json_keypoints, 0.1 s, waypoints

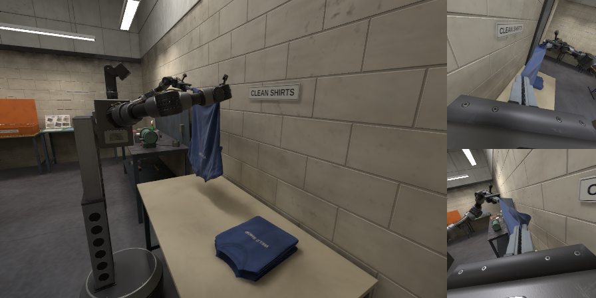R 622 -330 754, 35 94 0, 94 -35 0, 3. L 623 127 792, 33 -91 -26, -94 -34 0, 3. Base. Camera 22 -1465 722, 48 85 -24, 87 -49 2
{"right": {"points": [580.1, -442.4, 753.4, 610.7, -325.8, 753.9, 632.6, -333.9, 753.8]}, "left": {"points": [583.5, 235.8, 823.6, 611.7, 122.8, 792.5, 633.8, 130.7, 792.4]}, "base": [0.0, 0.0, 0.000]}

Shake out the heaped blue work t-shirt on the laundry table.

{"right": {"points": [575.4, -442.7, 755.1, 607.7, -326.7, 755.7, 626.4, -333.6, 755.8]}, "left": {"points": [578.1, 236.2, 825.3, 606.6, 123.2, 794.4, 629.4, 131.5, 794.4]}, "base": [10.3, 0.0, 0.000]}
